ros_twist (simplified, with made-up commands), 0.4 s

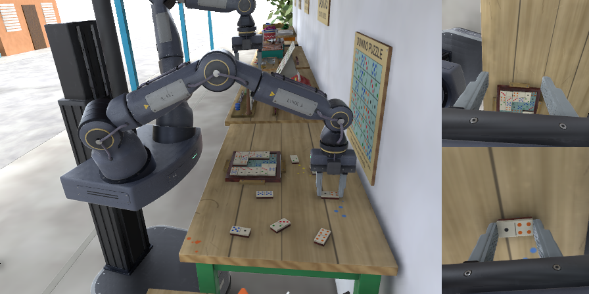R 632 -21 19, -1 0 -100, 99 16 -1, 46. L 297 359 281, 0 0 -100, 98 20 0, 70. Base. Camera 660 -826 518, -36 84 -41, 93 36 -8

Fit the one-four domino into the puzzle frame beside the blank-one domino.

right_twist: {linear: {x: -0.018, y: 0.019, z: 0.061}, angular: {x: -0.01, y: -0.01, z: 0.14}}
right_gripper: {position: 0.037}
left_twist: {linear: {x: 0.000, y: 0.000, z: 0.000}, angular: {x: 0.00, y: 0.00, z: 0.00}}
left_gripper: {position: 0.070}
cmd_vel: {linear: {x: 0.000, y: 0.000}, angular: {z: 0.000}}
